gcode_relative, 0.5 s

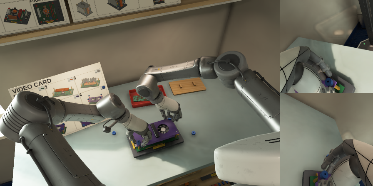R 605 -85 905, 0 1 -100, -48 -88 0, 23, tips 15 31 134, 25 71 135, 7 70 135, -11 45 64. L 528 96 904, 0 1 -100, 48 88 1, 24, tips 15 -31 134, 26 -70 135, 6 -71 135, -11 -45 65. Base. Camera 33 224 1734, 67 -19 -72, -31 -95 -3

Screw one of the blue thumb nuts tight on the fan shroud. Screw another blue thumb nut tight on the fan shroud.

T1 G91 G1 X-1.7 Y-0.2 Z-0.3 A0.3 B0.1 C64.3 S23.4
T1 M100 (index) -0.1 -1.0 0.4
T1 M100 (ring) 0.0 -1.2 4.3
T2 G91 G1 X-0.6 Y-0.7 Z1.0 A-0.1 B0.0 C64.3 S24.8
T2 M100 (middle) 0.0 1.0 -0.1
T2 M100 (ring) 0.1 0.4 2.9
